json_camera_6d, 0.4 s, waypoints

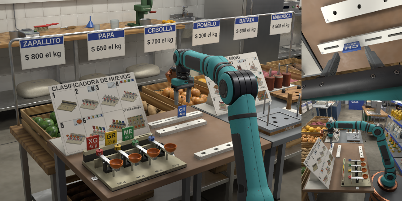R 157 4 2068, 0 95 32, -82 18 -54, 64. Camera 767, 0 -95 -32
{"arm": {"position": [0.157, 0.004, 2.068], "rotation": [0.570, 0.264, -0.778, -0.822, 0.180, -0.541], "gripper": 0.064}}

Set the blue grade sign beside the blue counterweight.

{"arm": {"position": [0.157, 0.039, 2.080], "rotation": [0.556, 0.275, -0.784, -0.831, 0.177, -0.527], "gripper": 0.064}}
